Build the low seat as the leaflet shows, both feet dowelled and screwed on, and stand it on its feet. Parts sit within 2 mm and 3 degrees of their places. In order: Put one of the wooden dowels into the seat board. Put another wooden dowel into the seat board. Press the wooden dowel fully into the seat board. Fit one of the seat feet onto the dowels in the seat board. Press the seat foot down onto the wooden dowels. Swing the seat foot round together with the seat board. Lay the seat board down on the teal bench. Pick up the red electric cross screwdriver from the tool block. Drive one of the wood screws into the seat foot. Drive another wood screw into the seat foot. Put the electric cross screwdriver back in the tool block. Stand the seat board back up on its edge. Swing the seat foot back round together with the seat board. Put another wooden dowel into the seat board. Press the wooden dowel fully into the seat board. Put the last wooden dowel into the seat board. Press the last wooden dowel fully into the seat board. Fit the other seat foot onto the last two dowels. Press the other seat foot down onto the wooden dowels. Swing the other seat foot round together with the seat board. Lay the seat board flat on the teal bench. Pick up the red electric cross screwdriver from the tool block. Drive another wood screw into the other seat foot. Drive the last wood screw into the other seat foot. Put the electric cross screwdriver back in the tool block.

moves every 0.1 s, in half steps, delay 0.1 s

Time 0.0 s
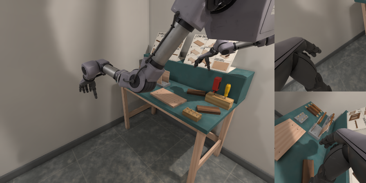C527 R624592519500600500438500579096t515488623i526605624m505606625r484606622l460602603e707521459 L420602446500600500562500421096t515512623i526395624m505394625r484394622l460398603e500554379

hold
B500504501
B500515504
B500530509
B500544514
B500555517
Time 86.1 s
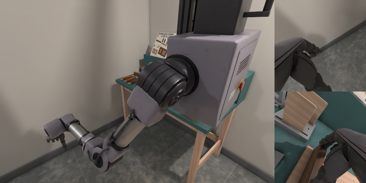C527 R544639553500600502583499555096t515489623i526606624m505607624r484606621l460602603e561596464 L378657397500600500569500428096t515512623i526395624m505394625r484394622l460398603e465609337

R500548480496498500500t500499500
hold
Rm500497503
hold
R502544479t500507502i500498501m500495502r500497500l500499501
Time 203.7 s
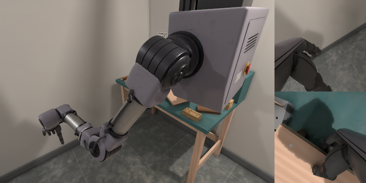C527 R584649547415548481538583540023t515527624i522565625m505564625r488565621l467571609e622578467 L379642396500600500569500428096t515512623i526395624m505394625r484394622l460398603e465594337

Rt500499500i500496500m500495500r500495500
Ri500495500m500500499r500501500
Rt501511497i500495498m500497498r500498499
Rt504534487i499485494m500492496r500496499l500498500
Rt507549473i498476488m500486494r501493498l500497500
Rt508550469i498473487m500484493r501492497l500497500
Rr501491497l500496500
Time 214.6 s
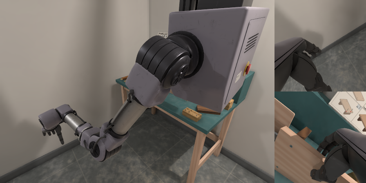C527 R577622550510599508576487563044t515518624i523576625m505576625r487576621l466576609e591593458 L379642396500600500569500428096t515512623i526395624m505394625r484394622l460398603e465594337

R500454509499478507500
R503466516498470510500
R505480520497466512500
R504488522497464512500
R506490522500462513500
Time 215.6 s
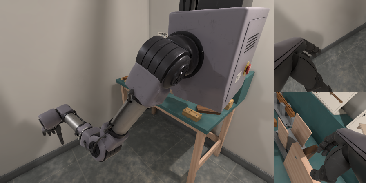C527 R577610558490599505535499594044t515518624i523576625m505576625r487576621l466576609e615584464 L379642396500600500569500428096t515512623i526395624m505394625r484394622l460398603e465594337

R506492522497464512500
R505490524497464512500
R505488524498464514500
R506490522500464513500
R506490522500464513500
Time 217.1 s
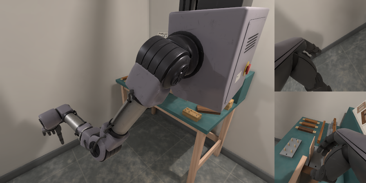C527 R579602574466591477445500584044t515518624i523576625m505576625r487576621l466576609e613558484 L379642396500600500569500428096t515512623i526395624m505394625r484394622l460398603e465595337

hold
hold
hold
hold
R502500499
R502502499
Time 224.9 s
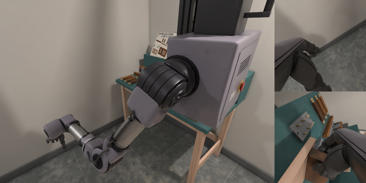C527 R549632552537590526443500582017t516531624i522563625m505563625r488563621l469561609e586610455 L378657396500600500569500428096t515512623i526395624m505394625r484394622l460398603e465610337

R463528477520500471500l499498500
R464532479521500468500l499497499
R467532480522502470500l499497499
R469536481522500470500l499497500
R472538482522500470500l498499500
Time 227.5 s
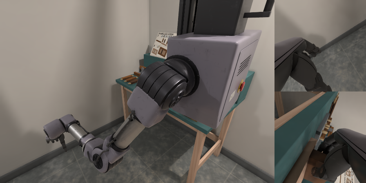C527 R534654542578533554443500582032t515523624i523570626m505569626r487570621l467569609e562612440 L379657396500600500569500428096t515512623i526395624m505394625r484394622l460398603e465610337

Rt500498500r500502500
hold
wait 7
R497500499
R487494491
R475490483
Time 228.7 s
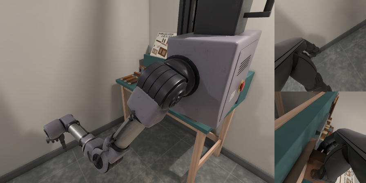C527 R533654542578533554443500582043t515518624i523576626m505575626r487576621l466576609e562612440 L379657396500600500569500428096t515512623i526395624m505394625r484394622l460398603e465610337

R468488477
R468486477
R470484478
R470486478
R481492487
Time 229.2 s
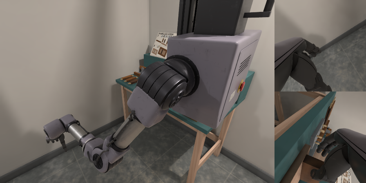C527 R526650537578533554443500582043t515518624i523576626m505575626r487576621l466576609e558612437 L379657396500600500569500428096t515512623i526395624m505394625r484394622l460398603e465610337

hold
hold
hold
hold
R500496500e500494500 L500494500e500494500
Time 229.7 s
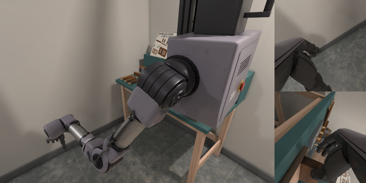C527 R524650535578533554443500582043t515518624i523576626m505575626r487576621l466576609e556611436 L379657396500600500569500428096t515512623i526395624m505394625r484394622l460398603e465610337

R500486500e500484500 L500484500e500484500
R500474500e500472500 L500474500e500472500
R500464500e500462500 L498464501e500462500
R500454500e500456500 L500454500e500456500
R500444500e501456497 L500444500e499454498
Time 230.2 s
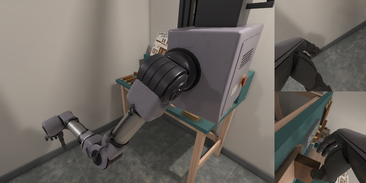C527 R524644535578533554443500582043t515518624i523576626m505575626r487576621l466576609e556606436 L378651396500600500569500428096t515512623i526395624m505394625r484394622l460398603e465605337

R500446500e501456497 L500446500e499454498
R499450498e501456497 L500450500e499456498
R500454500e500456500 L500454500e500454500
R500458500e498454501 L500458500e500456500
R500460500e501456502 L500460500e500456500
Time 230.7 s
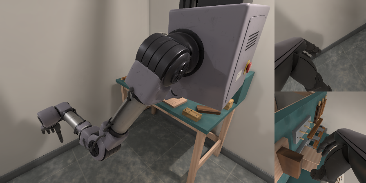C527 R524630535578533554443500582043t515518624i523576626m505575626r487576621l466576609e556595436 L378638396500600500569500428096t515512623i526395624m505394625r484394622l460398603e464593337

R500454500e500456500 L500454500e500456500
R500456500e500456500 L500456500e500456500
R500458500e500456500 L500456500e500456500
R500456500e500456500 L500456500e500456500
R500454500e500456500 L500454500e500456500
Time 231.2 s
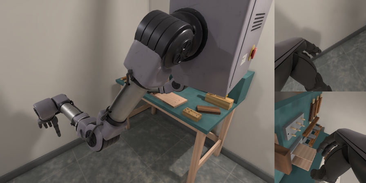C527 R524621535578533554443500582043t515518624i523576626m505575626r487576621l466576609e556584436 L379628396500600500569500428096t515512623i526395624m505394625r484394622l460398603e464582337

R500456500e500456500 L500456500e500456500
R500458500e500456500 L500458500e500456500
R500458500e500456500 L500460500e500456500
R500456500e500456500 L500456500e500456500
R500454500e500456500 L500454500e500454500
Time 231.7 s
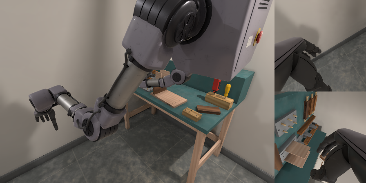C527 R524608535578533554443500582043t515518624i523576626m505575626r487576621l466576609e556572436 L379616396500600500569500428096t515512623i526395624m505394625r484394622l460398603e464571337

R500456500e500454500 L500456500e500454500
R500460500e499454503 L500460500e501456502
R500466500e499454503 L500466500e502456504
R500476500e499464503 L500476500e501466502
hold
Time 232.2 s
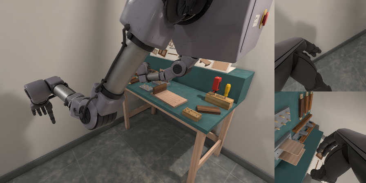C527 R524598535578533554443500582043t515518624i523576626m505575626r487576621l466576609e556561436 L378605396500600500569500428096t515512623i526395624m505394625r484394622l460398603e464559337

hold
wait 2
R500498500
L500498500
Rt500499501i500502501m500501500
Rt500491502i501511502m500507501r501492497l501497500
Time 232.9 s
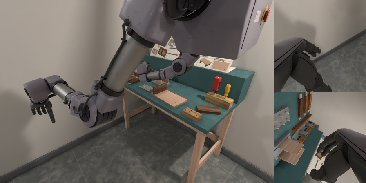C527 R524597535578533554443500582043t515518624i523576626m505575626r487576621l466576609e556559436 L379605396500600500569500428096t515512623i526395624m505394625r484394622l460398603e465557337

Rt500481501i502518501m500517501r502477484l504482495
Rt500474498i502524498m500525500r502465461l507466479
Rt500478497i502519497m500524499r501474453l506465457
Rr500488463l503481458
Rt500495499l501495475
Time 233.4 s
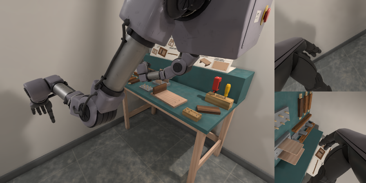C527 R524597535578533554443500582096t515490624i526603625m505603626r489540578l473538578e556559436 L379605396500600500569500428096t515512623i526395624m505394625r484394622l460398603e465557337

Ri500501500r500500493l500501491
Ri500497501m500500499l500500496
R510506489496502506500t500504501i499493501m500496500
R526516470493504514500t500507502i499490501m500492500
R542528448491508524500t500510501i499491499m500490500
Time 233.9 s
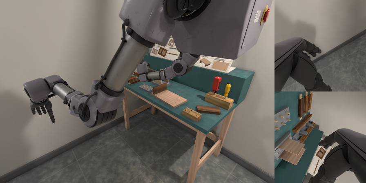C527 R525598534577536552444500583096t515490624i525598627m505604625r489540566l473537560e557559435 L378604396500600500569500428096t515512623i526395624m505394625r484394622l460398603e465557337

R554536436489510529500t500511501m500489500
R560538430486512533500t500511500i500495499m500489500
R560538430486512533500t500509500i499494500m500489500
R561538428487514534500t500509499i499491500m500489500
R560540429486514533500t500510500i499489500m500489500
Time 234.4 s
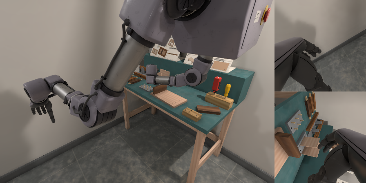C527 R539608517568561541452494588067t515505625i524588625m505587625r489540566l473537560e570568419 L379605396500600500569500428096t515512623i526395624m505394625r484394622l460398603e464557337

R560540429486512533500t500510500i499489500m500489500
R560540430486512533500t500510500i499489500m500489500
R562540430486512533500t500509500i499489500m500489500
R561540432486512533500t500510500i499489500m500489500
R562540430486512533500t500510500i500495500m500495500
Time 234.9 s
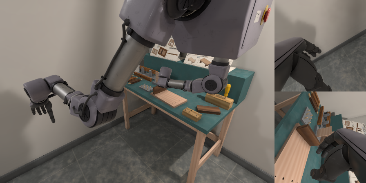C527 R554619498550583526464493593035t515520625i523571625m505570626r489540566l473537560e587570402 L379605396500600500569500428096t515512623i526395624m505394625r484394622l460398603e464557337

R562540430486512533500t500504500i500495500m500496500
R564542429485512534500t500504500
R563542431485512535500t500506498i500496499m500496499
R565542431487512534500t500501500i500499500m500499500
R562542430486512533500t500502500i500499500m500499500
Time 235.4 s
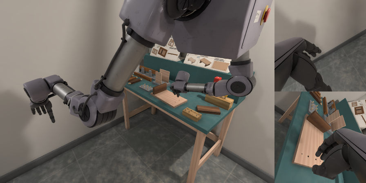C527 R569630479524597511476495597019t515530624i522563625m505563625r489540566l473537560e608566388 L379605396500600500569500428096t515512623i526395624m505394625r484394622l460398603e464557337

R561544432486510533500t501510497i500495499m500495498r500500498l500501498
R558546436487510530500t500501500i500501500m500501500r500501500l500501500
R541546455492508521500i500502500r500500501
R520544476494504511500r500500501l500500501
R503528497
